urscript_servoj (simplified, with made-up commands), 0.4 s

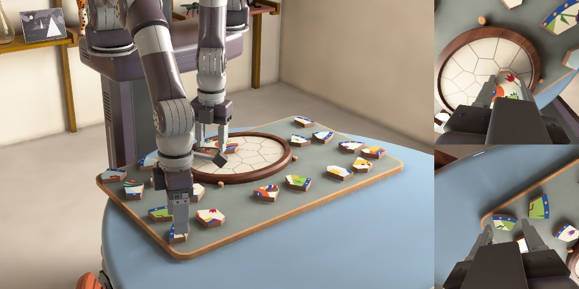R joints 14 61 22 52 0 46 98, 564 -316 57, -1 0 -100, -93 37 1, 64. L joints -43 45 17 101 1 17 -15, 342 -72 66, 0 0 -100, -84 -54 0, 48. Torso joints 680. Base. Camera 1406 -833 688, -73 53 -43, 59 81 0
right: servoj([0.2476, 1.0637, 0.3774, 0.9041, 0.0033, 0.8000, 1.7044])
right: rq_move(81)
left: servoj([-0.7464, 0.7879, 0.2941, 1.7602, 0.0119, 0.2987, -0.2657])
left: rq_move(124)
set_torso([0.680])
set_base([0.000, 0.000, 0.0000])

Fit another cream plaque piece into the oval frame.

right: servoj([0.2483, 1.0724, 0.3767, 0.8990, 0.0037, 0.7972, 1.7037])
right: rq_move(82)
left: servoj([-0.7487, 0.7846, 0.2993, 1.7670, 0.0062, 0.2831, -0.2494])
left: rq_move(149)
set_base([0.000, 0.000, -0.0001])
